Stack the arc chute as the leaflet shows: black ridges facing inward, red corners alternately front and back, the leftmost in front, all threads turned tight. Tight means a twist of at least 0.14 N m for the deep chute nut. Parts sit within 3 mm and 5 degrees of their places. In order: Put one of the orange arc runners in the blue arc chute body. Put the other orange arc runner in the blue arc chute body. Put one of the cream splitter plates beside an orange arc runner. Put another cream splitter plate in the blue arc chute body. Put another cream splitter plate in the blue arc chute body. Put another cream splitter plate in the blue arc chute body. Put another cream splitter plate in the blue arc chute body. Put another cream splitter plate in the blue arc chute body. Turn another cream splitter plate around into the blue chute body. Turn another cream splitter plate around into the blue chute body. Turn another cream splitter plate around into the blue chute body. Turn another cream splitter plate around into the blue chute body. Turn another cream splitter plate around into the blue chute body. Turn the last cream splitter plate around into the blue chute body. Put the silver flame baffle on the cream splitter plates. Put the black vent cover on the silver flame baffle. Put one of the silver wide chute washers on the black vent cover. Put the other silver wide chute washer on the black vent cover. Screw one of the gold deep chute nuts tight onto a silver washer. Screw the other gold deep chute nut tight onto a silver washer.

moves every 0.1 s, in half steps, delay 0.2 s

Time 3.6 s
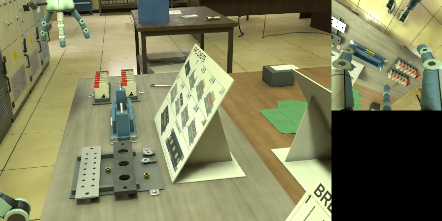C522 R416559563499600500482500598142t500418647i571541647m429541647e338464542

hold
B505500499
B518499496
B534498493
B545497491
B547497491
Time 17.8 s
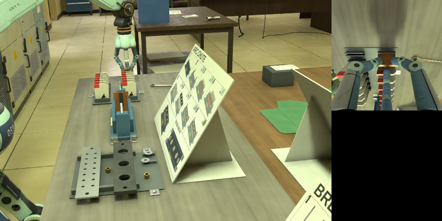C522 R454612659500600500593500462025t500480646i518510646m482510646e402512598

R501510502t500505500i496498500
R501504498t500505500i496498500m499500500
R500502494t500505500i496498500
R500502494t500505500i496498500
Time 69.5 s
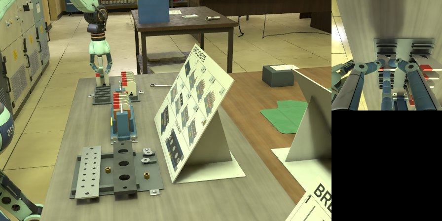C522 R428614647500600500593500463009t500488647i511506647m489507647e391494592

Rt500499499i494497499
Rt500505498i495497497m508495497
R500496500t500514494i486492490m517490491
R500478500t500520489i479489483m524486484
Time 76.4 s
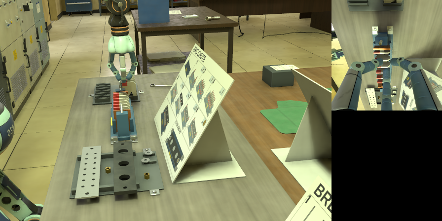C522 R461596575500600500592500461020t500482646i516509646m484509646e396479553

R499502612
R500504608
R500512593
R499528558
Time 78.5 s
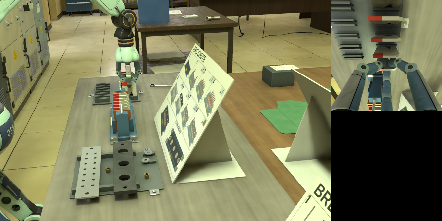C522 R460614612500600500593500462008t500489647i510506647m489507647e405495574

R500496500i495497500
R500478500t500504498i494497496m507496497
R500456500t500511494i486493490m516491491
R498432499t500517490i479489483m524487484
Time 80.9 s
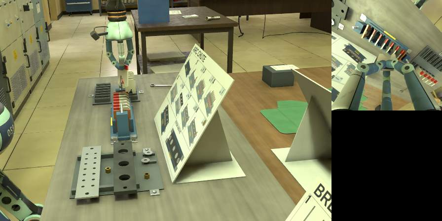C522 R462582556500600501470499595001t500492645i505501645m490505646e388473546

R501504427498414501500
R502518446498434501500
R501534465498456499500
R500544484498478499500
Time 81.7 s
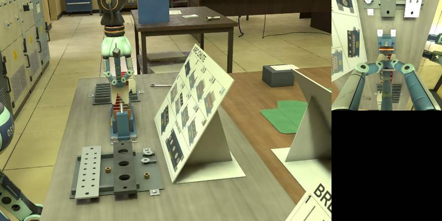C522 R462591535500600500407500537001t500492645i505501645m490505646e392476539

hold
R498520499507500494500
R495538495511502489500
R497540495508502492500
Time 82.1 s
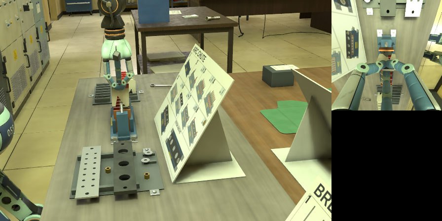C522 R462592534500600500407500538001t500492645i505501645m490505646e393476539

R498536499
R500530500
R502522499
R500512500
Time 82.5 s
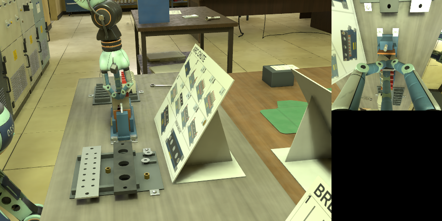C522 R462600534505600506408503539001t500492645i505501645m490505646e395478537

hold
hold
R500514500499500502500
R502528501497500503500t500512493i483492488m518490488
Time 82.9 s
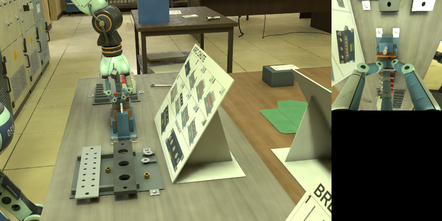C522 R462603534505600506408503539001t500492645i505501645m490505646e397479537

R502524501t500504498i494497497m506496497
Rt500499500i501500500m499500500
Rt500497500i503502500m498502500
R500500500m498502500
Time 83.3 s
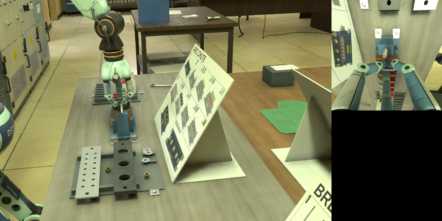C522 R462608534504600504408502538002t500492645i506502646m489506646e400481537

Rm499501499
R500500500
Rt500499500i504503500m501499500
Rt500498501i504503501m501500501
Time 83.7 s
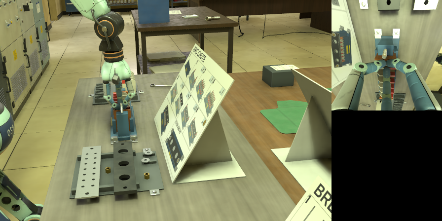C522 R462608534504600504408502539008t500489645i508503646m487507646e400481537

Rt500495501i505504501m499501501
R500480500499500502500t500495501i505504501m497502500
R501452502497500505500t500496501
R498446530495500505500
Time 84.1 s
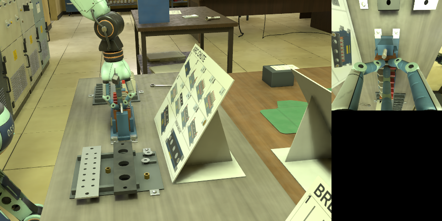C522 R462608534504600504408502539012t500486646i512506646m487507647e400481537

R496458569493500506500
R498476598
R497492613
R495498619
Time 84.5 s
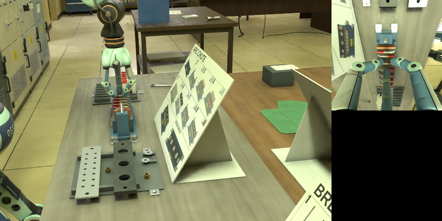C522 R461598541501600501408500538020t500483647i516509647m484509646e395477541

R493500620
R495500619
R495500619
R495502619
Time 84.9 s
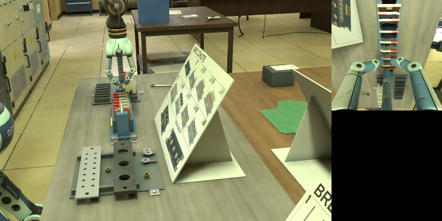C522 R460597567500600499408500538020t500483647i516509647m484509646e395478551

R495502619
R495500619
R495500619
R495500619
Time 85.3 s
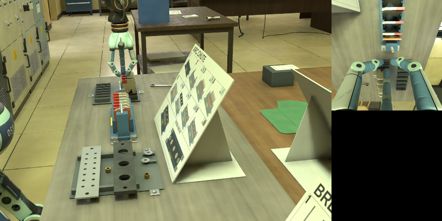C522 R458597594500600499408500538020t500483647i516509647m484509646e396481562

R494500618
R495500619502498499500
R495500619
R494502616
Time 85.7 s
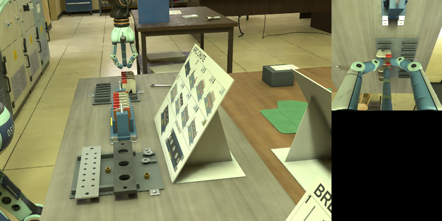C522 R457596620500600499408500538020t500483647i516509647m484509646e398488574

R494504609
R496518578
R499538535
R501532510
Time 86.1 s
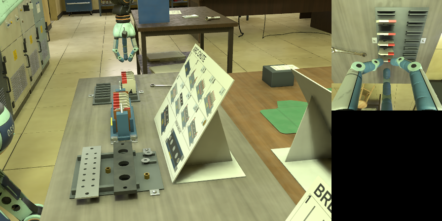C522 R455597646500600499407500537020t500483647i516509647m484509646e400499589

R502514499
hold
R499500498
hold
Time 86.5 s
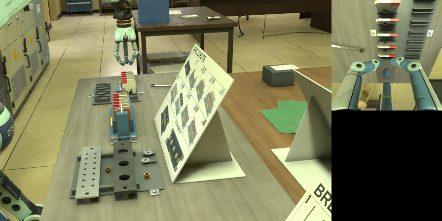C522 R455603651500600500407500537020t500483647i516509647m484509646e401504592

R501510496
R502526491
R502534491
R500536492
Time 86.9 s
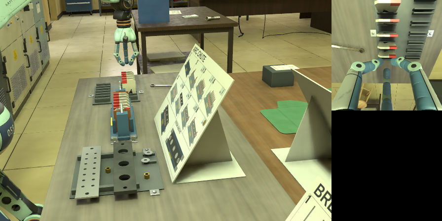C522 R455604650500600500407500538020t500483647i516509647m484509646e401504592

R498534494
R499530498t500503500i497499500m502499500
R500522500t500505500i495497500m504498500
R500512500t500505500
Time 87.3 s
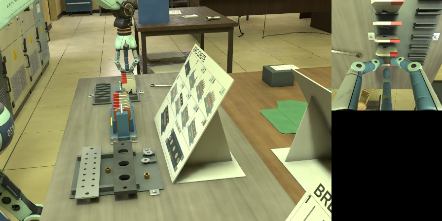C522 R455611648500600500407500538020t500483647i516509647m484509646e403506593

R501506504t500505500i495497500m504497500
R500502506t500505500i495497500m504497500
R498500507t500505500i495497500m504497500
Rt500506499i494497499m500500499
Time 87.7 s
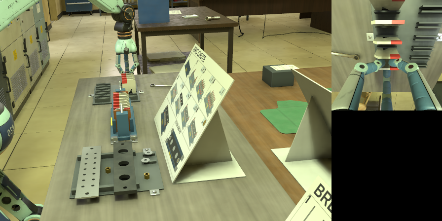C522 R455614649500600500407500538010t500488647i511506647m488507647e403508593

Rt500505497i493496496m507496496
Rt500511493i485492490m517491490
Rt500517488i478488482m525486483
Rt500518488i478488482m525486482
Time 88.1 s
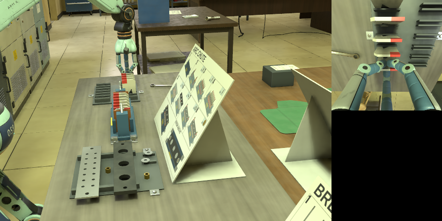C522 R455614649500600500407500538004t500492647i507504647m488507647e403508594

Rm524486483
R500486500t500517490
R500464500
R500442500
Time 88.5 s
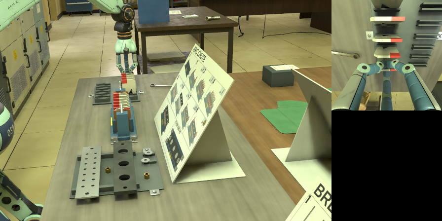C522 R455614649500600500407500538000t500494645i505503646m490506646e403508594

R499422498
R499406496500502500500
R500398492500506500500
R500414477500518500500
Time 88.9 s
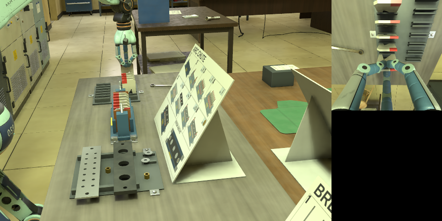C522 R455602649500600500407500538000t500493646i506503645m490506646e401503591

R503440458501536502500
R505466434501556502500
R505484412498574501500
R504494399498584501500
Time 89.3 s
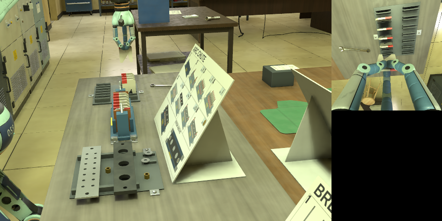C522 R455584644500600501414500551000t500494646i506503645m490506646e397493585

R504498393500590500500
R506500391500592500500
R506500391500592500500
R506500391501594502500
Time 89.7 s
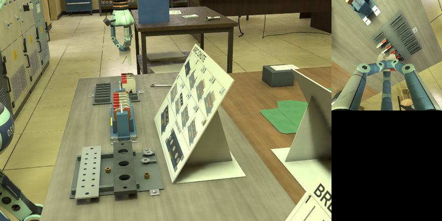C522 R456582623500600500460500592000t500494646i506503645m490506646e394484573

R504500393499592502500
R504500393498590501500
R504500393498592501500
R504500393500592500500
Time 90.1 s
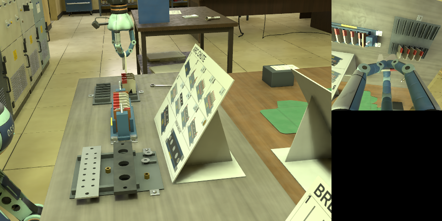C522 R458582599500600501530499595000t500494646i506503645m490506646e391478561

R506500393500592500500
R506498391498592501500
R504498393498590501500
R504500393498592501500
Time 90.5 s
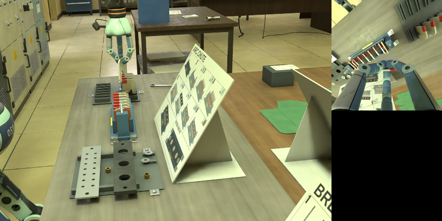C522 R459582575500600501585499552000t500494646i506503645m490506646e388474552

R504500399500586500500
R504512416500570500500
R503528441498550501500
R502540468498530501500
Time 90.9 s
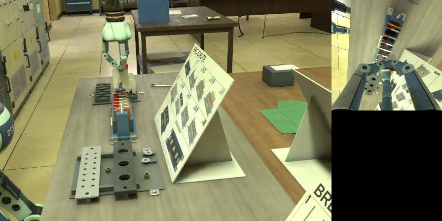C522 R461582552500600501599500487000t500494646i506503645m490506646e387473544

R501546487
R501536498
R501514502
hold
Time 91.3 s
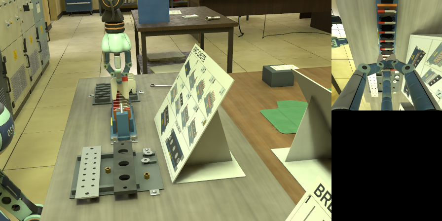C522 R461590543499600501592501462000t500494646i506503645m490506646e391475542

hold
R500502500498500499500
R501520502496502499500
R499536504494504500500
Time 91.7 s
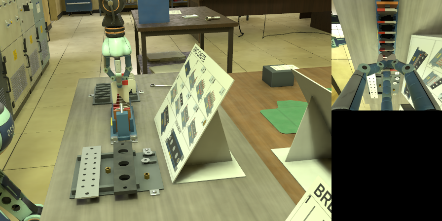C522 R461592543500600500593500462000t500494646i506503645m490506646e392476542

R499540504494504500500
R501536502
R500528500
R500520500
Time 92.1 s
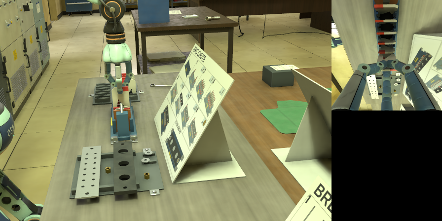C522 R461598544500600496592498460000t500494646i506503645m490506646e396478543

R500512500
hold
hold
R500514500
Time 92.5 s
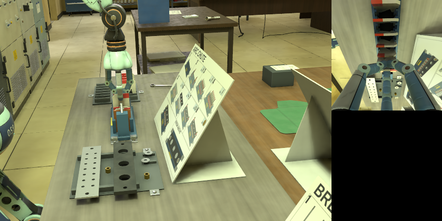C522 R461603544500600496592498460000t500494646i506503645m490506646e398480543

R499528498t500513492i483491488m519489488
R500524500t500505498i494497497m507496497
R500510500t500499500i501500500m499500500
Rt500497500i502501500m498501500
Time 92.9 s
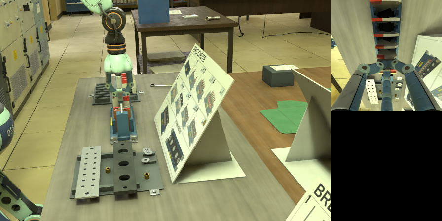C522 R461606543500600496592498460000t500493646i506503646m490506646e400481543

Rt500496499i503502499m497502499
hold
Rt500498500
Rt500498501i503502501m501500500
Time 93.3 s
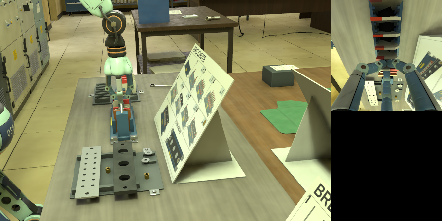C522 R461608543500600496592498460007t500490646i508504646m487508647e401482543

Rt500497501i503502501m501499500
R500498500t500494501i505504501m499500500
R500476500502500501500
R501450504504500501500m498501500
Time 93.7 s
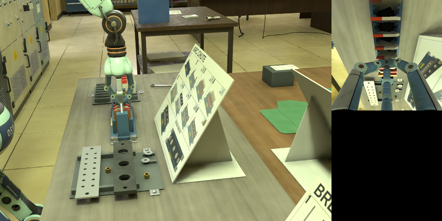C522 R461608543500600496592498460011t500487646i511506646m486508646e401482543

R499446534506500498500i502501500
R498460571506500498500
R501478601502498501500
R500492614
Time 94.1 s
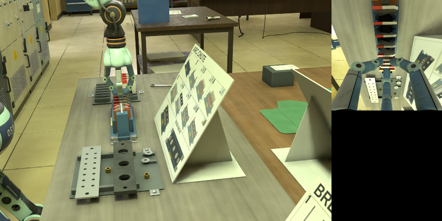C522 R461599546501600499592499460019t500482647i515509646m485509646e396478544

R499500618
R498502616
R499500618502498499500
R499500620
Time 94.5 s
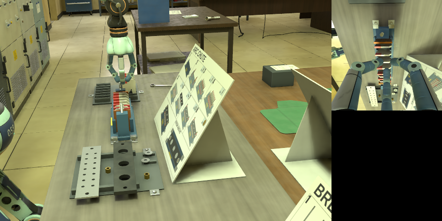C522 R460596570500600499592500461020t500482647i516509646m484509646e395478552

R499500618
R499500618
R499502612502498499500
R499508602
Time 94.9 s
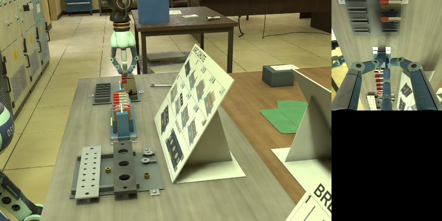C522 R460596597500600499592499462020t500482647i516509646m484509646e397483563

R500524568
R500538529
R500528506
R500512500
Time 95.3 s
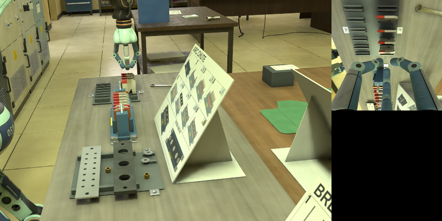C522 R459599618500600499593499462020t500482647i516509646m484509646e400489574

R499502498
hold
hold
R501514502
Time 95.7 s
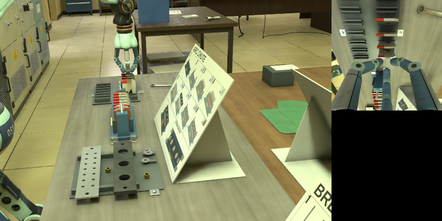C522 R459603619500600500593500462020t500482647i516509646m484509646e401491575

R501528504
R501536504
R501536504
R499532502
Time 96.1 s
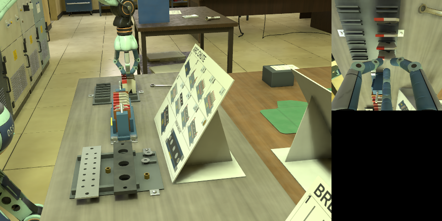C522 R459606619500600500593500462020t500482647i516509646m484509646e402493576

R501526502t500505500i496498500m504498500
R500518500
R500510500t500505500i496498500m504498500
R500504500t500505500i496498500m504498500
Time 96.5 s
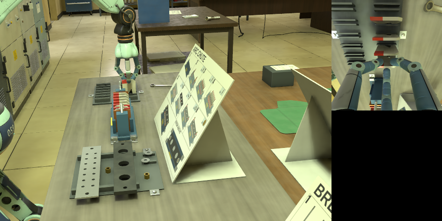C522 R459613620500600500593500462018t500483647i515509646m485509646e405496578

Rt500505500i496498500m504498500
Rt500501500i496497500m500499500
Ri495497500
Rm500500499
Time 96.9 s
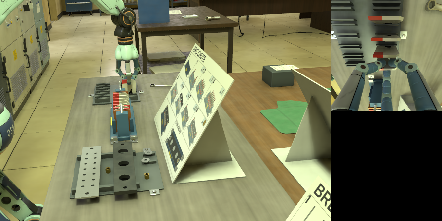C522 R459614620500600500593500462008t500489647i510506647m489507647e405497578

Rt500502499m502499499
R500498500t500508496i491495494m510494495
R500480500t500515492i483491487m519489488
R500458500t500519488i477488481m525486482
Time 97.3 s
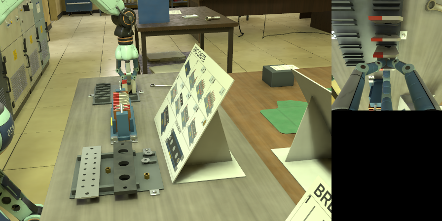C522 R459614620500600500593500462006t500489647i508504647m488507647e405497578

R498434501t500518489i478489483m524487483
R498414499t500517490
R499406496501496502500
R500408492501490502500
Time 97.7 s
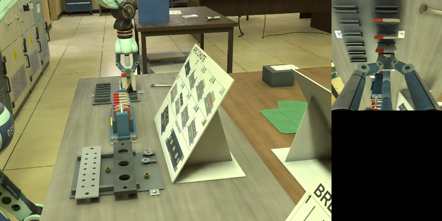C522 R459605620501600500593499462001t500493645i505502645m490506646e402492576

R501428481500478500500
R500452471498464501500
R501472456498444501500
R501482442498426501500
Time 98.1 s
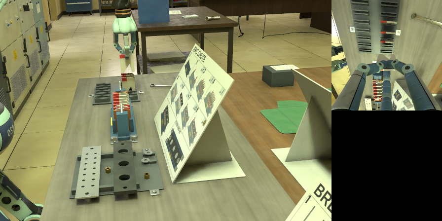C522 R459586618501600501596500471000t500493645i505502645m490506646e396484571

R500492432498414501500
R501498427498408501500
R501500427498408501500
R501498427498406501500
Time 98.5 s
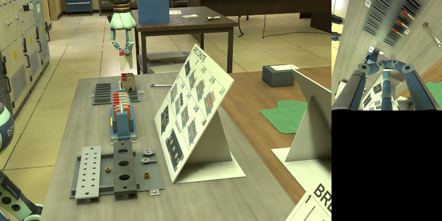C522 R459582605500600500597500524000t500493645i505502645m490506646e393480564

R501500427498406501500
R501500427498408501500
R501500425498406501500
R499500428498406501500
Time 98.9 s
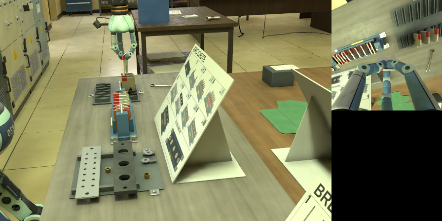C522 R460582589500600500558499581000t500493645i505502645m490506646e390476557

R499500428498406501500
R501500425498406501500
R501500427498408501500
R501500425498404501500
